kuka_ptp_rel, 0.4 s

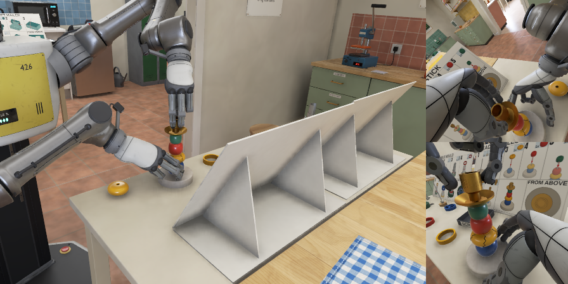R joints 62 31 -52 112 -143 69 -82, 558 127 42, 2 65 -76, 100 0 3, 78, tips 11 4 134, 26 98 136, 6 98 135, -11 43 72. L joints 128 73 -119 128 96 -31 29, 574 155 181, 1 2 -100, -68 73 1, 34, tips 14 -25 134, 26 -76 135, 6 -76 135, -11 -43 71. Torso joints 636. Base. Camera 1055 -493 473, -45 80 -40, 86 51 5

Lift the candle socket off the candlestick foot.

R: PTP_REL {A1 -0.09, A2 0.06, A3 0.00, A4 0.29, A5 -0.11, A6 0.10, A7 0.15}
R: GRIP(76.7)
R: SET_middle({middle_x 0.9, middle_y -0.4, middle_z -0.1})
L: PTP_REL {A1 -22.88, A2 -2.48, A3 31.79, A4 -16.87, A5 32.24, A6 -24.92, A7 -59.75}
